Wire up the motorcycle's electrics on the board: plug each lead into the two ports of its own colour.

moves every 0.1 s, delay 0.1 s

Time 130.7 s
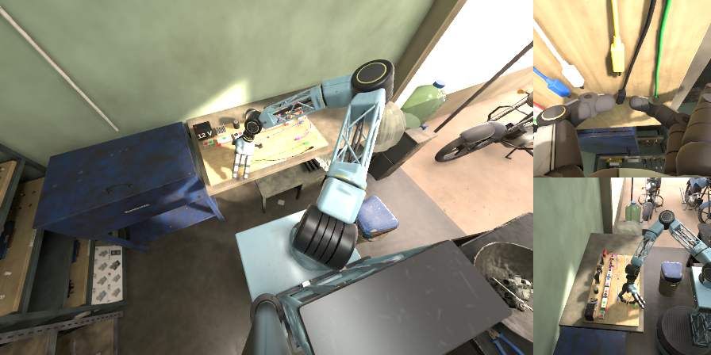C559 R457706399458590490517497401020t500477658i530624658m500520660r470623659e584585385

R501506498500507502500t500501500m500501500
R500506499500503501500e499502501
R499506500r500503497e500505502
R500506499i500502498m500502502
R500506499t500499502m500502502
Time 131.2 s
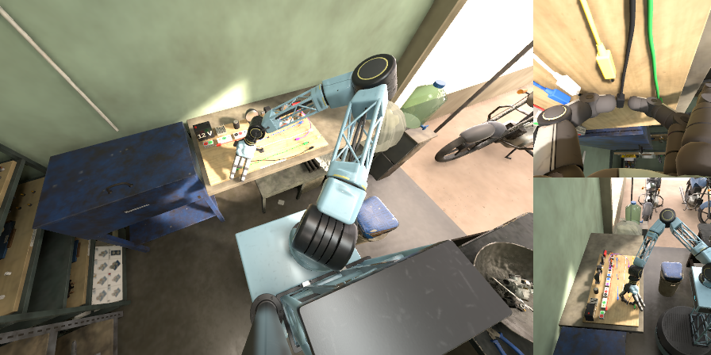C559 R457707399454589496505499400016t500479656i530623658m500519659r470622659e583582384

Rt500498503
hold
Rm500503503
Rt500498504
Rt500501503i500502498m500499502r500502498
Rt500503502m500496501
hold
Rt500503501
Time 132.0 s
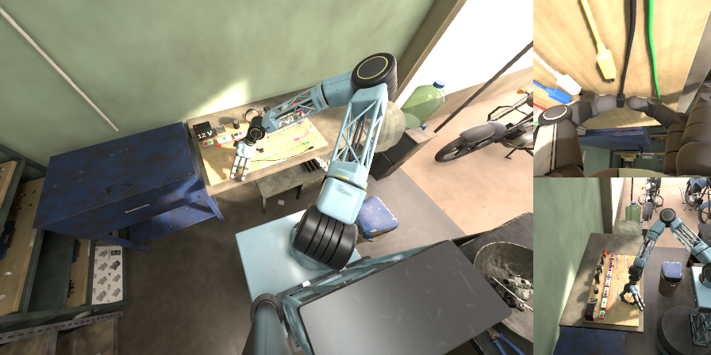C559 R457707400454589497505499400015t500480657i530622659m500518660r470622660e583581384

Rt500503501m500495500
hold
Rt500498501m500496501
Rm500496501
hold
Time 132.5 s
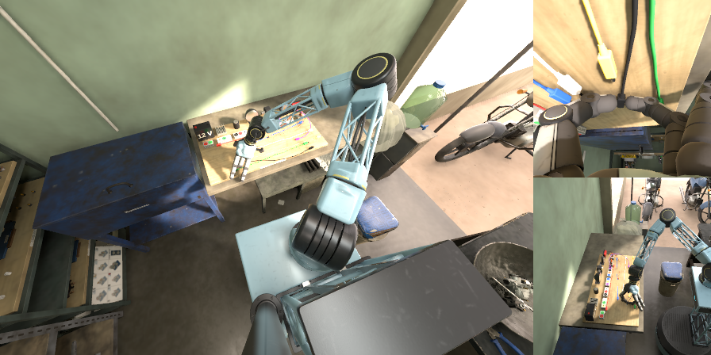C559 R457707400454589497505499400011t500479656i530622660m500514659r470621660e583581384

Rm500496501
Rm500496501
Rm500496501
Rm500500501
Rt500507499i500501499m500490495r500501499
Rt500513494i500497502m500480487r500498502
Rt500518491i500494505m500473481r500494505
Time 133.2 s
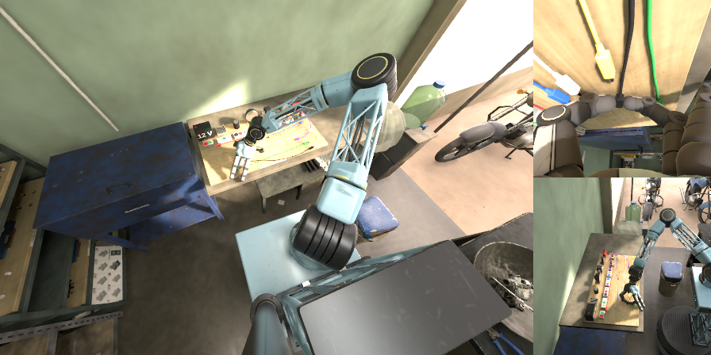C559 R457707400454589497505499400007t500480656i530621660m500510659r470621661e583581384

R500503498i500492506m500475482r500492506
R500498498t500517492i500494504m500474482r500492506
R500492499i500495503r500493505
R500485500t500517491r500493505
R500483500t500514493i500501500m500477484r500493504
